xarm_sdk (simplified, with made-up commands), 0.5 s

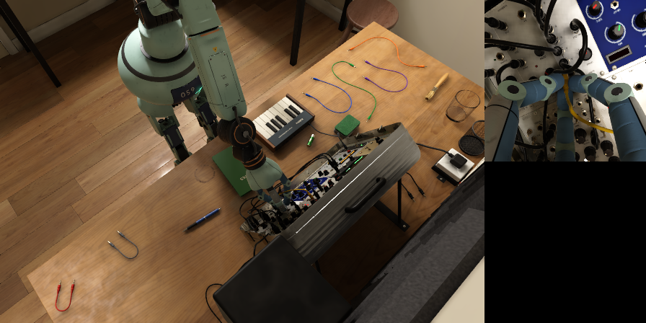R 647 -103 182, 61 8 -79, 64 54 55, 6, tips 0 -10 146, 7 8 146, -10 6 147. Base. Camera 891 -425 1099, -39 31 -87, 66 75 -3
arm.set_servo_cartesian([646.6, -103.0, 182.0, 145.0, 16.4, 119.2])
arm.set_gripper_position(35)
arm.move_thumb(0.0, -10.0, 146.5)
arm.move_index(7.3, 8.0, 146.1)
arm.move_middle(-10.4, 5.8, 146.8)
base.move(0.0, 0.0, 0.0)

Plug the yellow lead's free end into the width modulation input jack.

arm.set_servo_cartesian([645.6, -102.6, 179.9, 145.1, 16.3, 119.3])
arm.set_gripper_position(32)
arm.move_thumb(0.0, 9.1, 136.5)
arm.move_index(-12.7, -8.0, 131.0)
arm.move_middle(13.3, -7.8, 130.6)
